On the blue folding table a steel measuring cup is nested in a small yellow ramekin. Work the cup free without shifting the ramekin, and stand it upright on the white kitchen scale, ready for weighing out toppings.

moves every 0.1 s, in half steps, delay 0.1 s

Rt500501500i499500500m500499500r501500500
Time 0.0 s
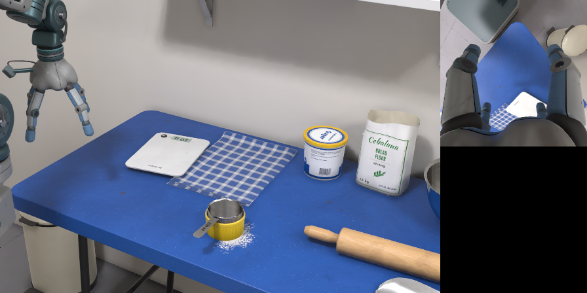C527 R403651585500600500550500586160t500407658i593500658m500593658r407500658e384553524

R513500492500498500500t500504501i494500502m500494502r506500502
R536504483500492500500t500516505i475500507m500475507r525500507
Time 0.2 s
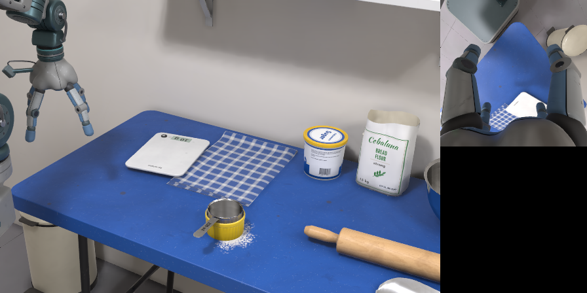C527 R404651585500600500550500587160t500407658i592500658m500592658r408500658e384553524

R560506471500486500500t500504499i496500499m500496499r504500499
R579508462500482500500t500500498
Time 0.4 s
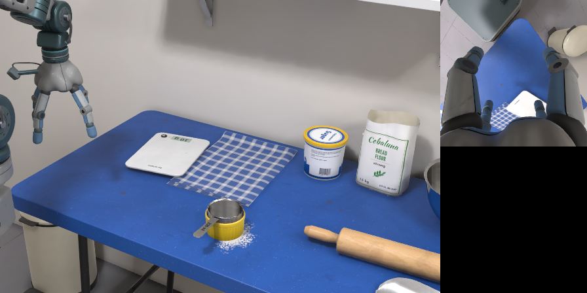C527 R408652583500600500547500588145t500416660i581500662m500581662r419500662e385553523

R593508456500480500500t500497497i507500496m500507496r493500496
R598508453500480500500t500503499i500500498m500500498r500500498
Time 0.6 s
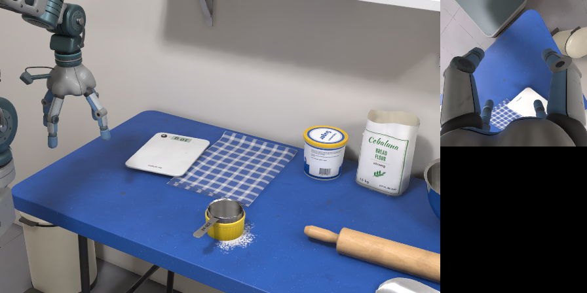C527 R417653578500600500540500591152t500414658i585500659m500585659r415500659e388553522

R600510453500480500500i497500500m500497500r503500500
R600510453500480498500t500505500i496500500m500496500r504500500
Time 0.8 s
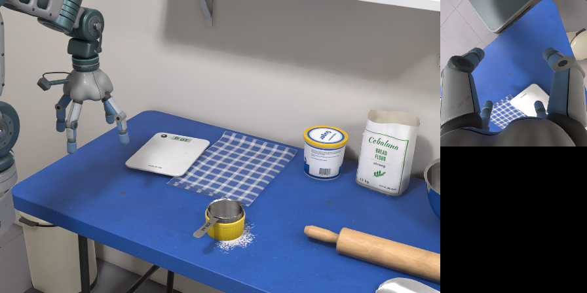C527 R428653574499600500533500594149t500416658i584500658m500584658r416500658e392554521

R600510453500478498500t500505500i496500500m500496500r504500500
R598508453500478498500t500505500i495500500m500495500r505500500
